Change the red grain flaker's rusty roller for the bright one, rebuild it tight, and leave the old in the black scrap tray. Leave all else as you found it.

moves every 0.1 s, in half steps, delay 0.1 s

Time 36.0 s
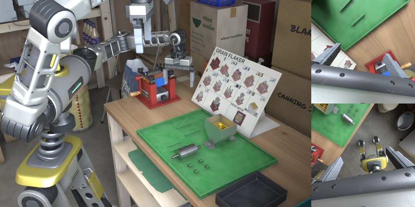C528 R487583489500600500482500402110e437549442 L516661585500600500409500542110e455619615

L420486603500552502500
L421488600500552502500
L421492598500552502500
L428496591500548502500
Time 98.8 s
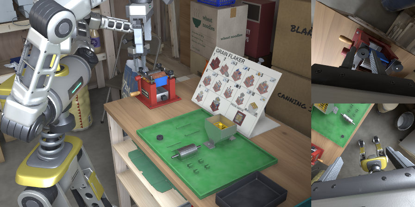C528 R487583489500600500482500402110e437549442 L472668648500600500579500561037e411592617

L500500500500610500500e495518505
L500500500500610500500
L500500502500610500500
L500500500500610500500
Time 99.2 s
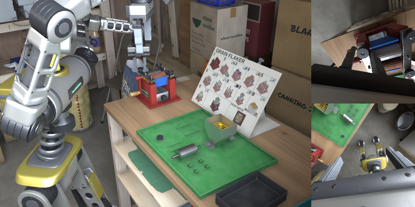C528 R487583489500600500482500402110e436549442 L472668648500600500599500485037e409595618

L500500500500610500500e494516503
L500500500502612500500
L500500500502588500500
L500500500500542500500
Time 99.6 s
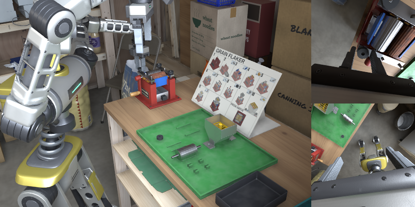C528 R487583489500600500482500402110e436549442 L472668648500600500557500418037e408598618

L500500500500510500500
hold
hold
L500500500500500500463
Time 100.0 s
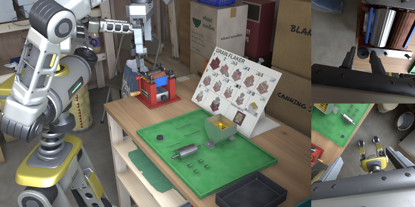C528 R487583489500600500482500402110e436549442 L472668648500600500540500408037e408598618

hold
hold
hold
L500500500500476500500
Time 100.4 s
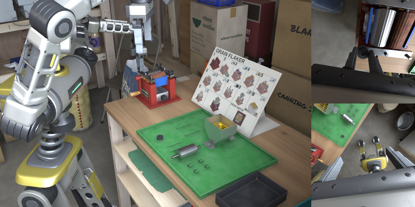C528 R487583489500600500482500402110e436549442 L472668648500600500540500408028e408598618

L500500500500432500500e502498500
L500500500500402500500
L500500500498392500500
L500500500498390500500
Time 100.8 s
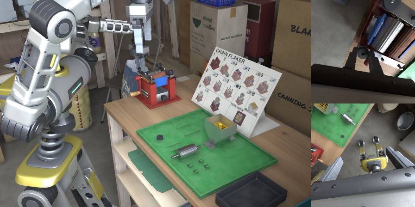C528 R487583489500600500482500402110e437549442 L472668648500600501574500432028e409597618

L500500500500390500500e506490499
L500500500500392500500
L502500500500392498500
L502500500500390500500e504490497
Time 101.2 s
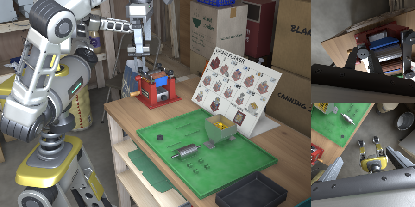C528 R487583489500600500482500402110e437549442 L472668648500600500600500506028e410594617

L502500500500390500500
L502500500500390498500
L502500500500390498500
L502496500500394498500e503486495
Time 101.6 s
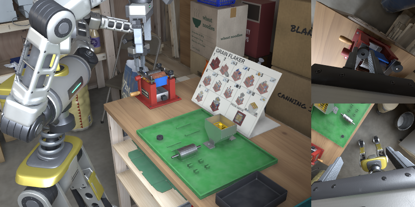C528 R487583489500600500482500402110e436549442 L472668648500600500564500577028e411591617

L502488500500400498500
L502486500500424500500
L500492500500464500500
hold
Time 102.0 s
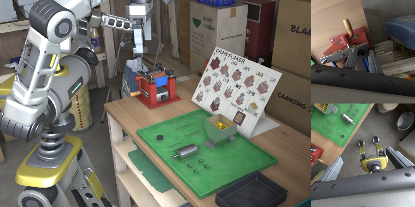C528 R487583489500600500482500402110e437549442 L472666648500600500500500600028e413588616

hold
L500498500500500500500
hold
L500492500500504500500
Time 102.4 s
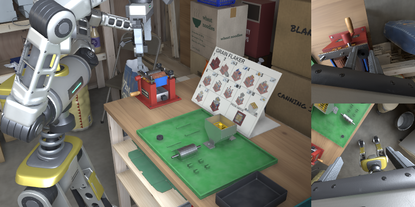C528 R487583489500600500482500402110e437549442 L472666648500600500496500600028e412588615

L500482500500514500500
L502468488500534500500
L507460466500556500500
L512466435500572500500e476494492
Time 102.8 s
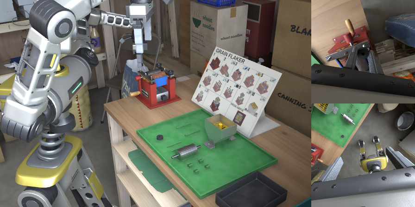C528 R487583489500600500482500402110e437549442 L473661646500600500514500599028e411587615

L516482404500584500500e477500494
L519494383500592500500e483502497
L520498375500594500500e494504501
L519504373500594500500e503510506
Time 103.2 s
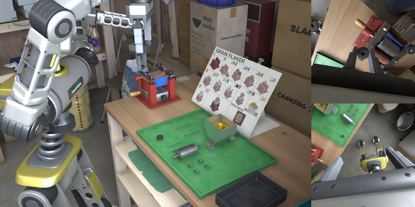C528 R487583489500600500482500402110e437549442 L476657625500600501570499571028e407586613

L522510375498594500500e520518513
L522518377498596502500e536524518
L520532379500598502500e553536524
L519546383500598500500
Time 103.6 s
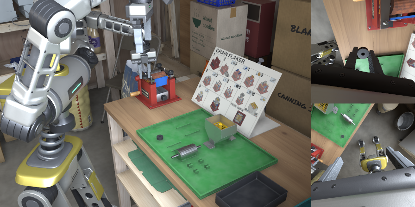C528 R487583489500600500482500402110e436549442 L480660599500600501600500508028e411589616

L520556389498596500500
L518564392498594500500
L517570394498594500500
L517572398500594500500
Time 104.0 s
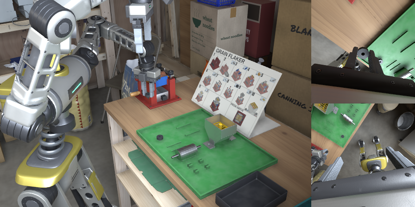C528 R487583489500600500482500402110e436549442 L484673575500600501580501440028e428601620

L516574402500592500500
L514578415500590498500
L512584435498584498500
L506580461498574500500
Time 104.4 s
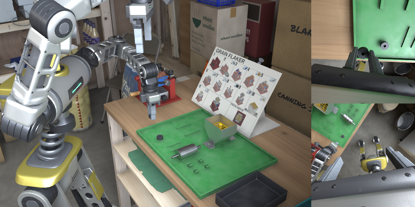C528 R487583489500600500482500402110e436549442 L487689556500600501525501403028e448624617

L503568483500558500500
L501552496500542498500
L500534500500526500500
L500518500500514500500
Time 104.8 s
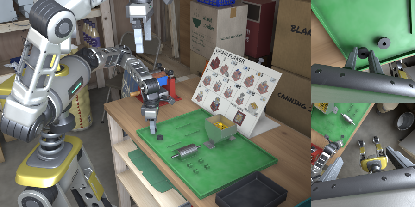C528 R487583489500600500482500402110e436549442 L488703552500600500485500401028e453634614

hold
hold
hold
L498504502500500500514
hold
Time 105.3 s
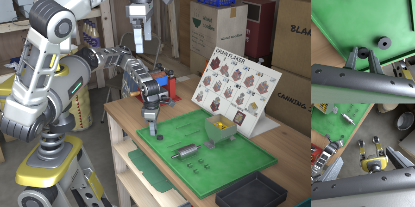C528 R487583489500600500482500402110e436549442 L488704552500600500481500402028e453635613

hold
L500500500500498500500
L500492498500500500500
L500478498500506500500
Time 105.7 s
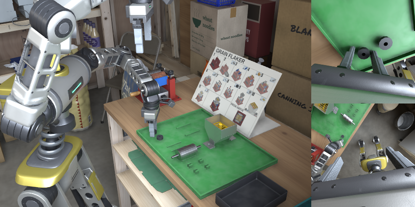C528 R487583489500600500482500402110e437549442 L488704552500600500481500402042e453635614

L501456504500516500500
L502432510500528500500
L503416530500538500500
L504412560500546500500
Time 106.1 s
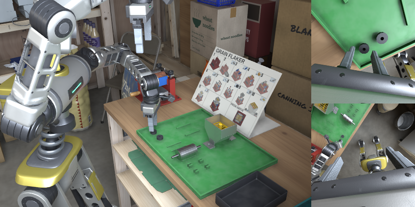C528 R487583489500600500482500402110e437549442 L488695553501600500470500405042e452631615

L507418588500550502500
L507424602500550502500
L508428606500550500500e420416509
L509430606500550500500
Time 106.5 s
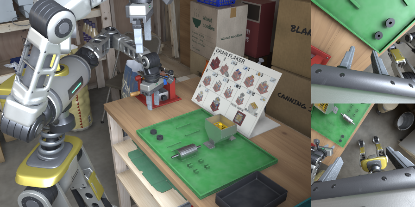C528 R487583489500600500482500402110e437549442 L489678570500600500439500421042e439612620

L508434608500550500500
L509438612500552500500
L509448618502552500500
L510460622502552500500
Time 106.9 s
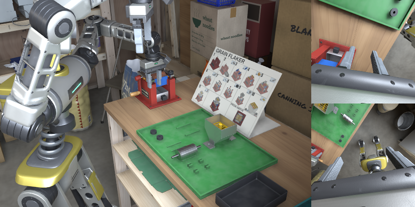C528 R487583489500600500482500402110e437549442 L491663593500600500415500448042e424600620

L508474624502552502500
L509484626500552502500e500508502
L509492628502552500500e509518505
L511498628502552500500
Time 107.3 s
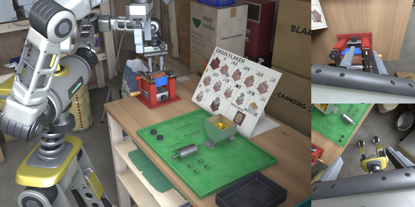C528 R487583489500600500482500402110e436549442 L493656619500600499402500483042e421598620

L511500628502552500500
L511502628502550502500
L509508618502548502500
L508522598502546500500
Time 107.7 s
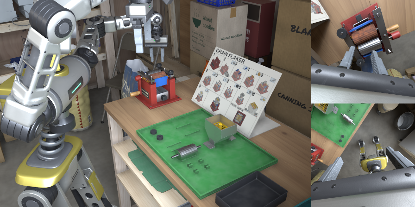C528 R487583489500600500482500402110e436549442 L495656647500600499402501520042e428603621

L507540566502540500500
L504556534504534501500
L502556514504526501500
L501542504502518500500
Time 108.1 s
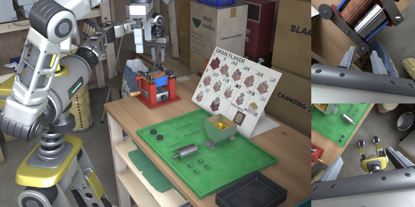C528 R487583489500600500482500402110e436549442 L496663662500600499412501547042e437610621

L502524500500510500500
L502510500
hold
hold
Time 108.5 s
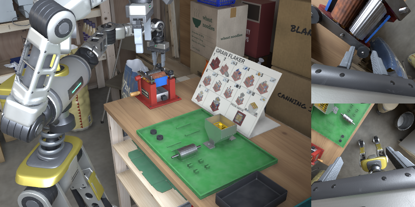C528 R487583489500600500482500402110e436549442 L497669662500600500416500555042e438611621

L500500498500500500460
L500500498500500500460
L500500500500500500473
hold
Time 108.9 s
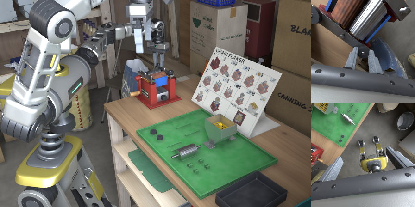C528 R487583489500600500482500402110e437549442 L497669662500600500416500555026e438611621

L500500500500492500500
L500500500500452500500
L500500500500408500500
L500500500500386500500
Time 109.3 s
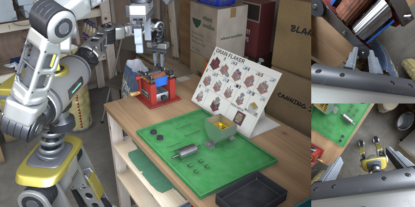C528 R487583489500600500482500402110e436549442 L497669662500600500406500535026e438611621

L500500500500382500500
L500500500500382500500
L502500500500382500500
L502502500500382500500
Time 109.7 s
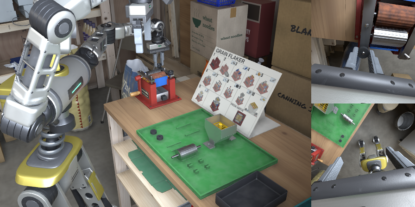C528 R487583489500600500482500402110e436549442 L496669662500600500413500451026e437610621

L502502500500382498500
L502502500500382498500
L502502500500382500500
L502502502500382500500
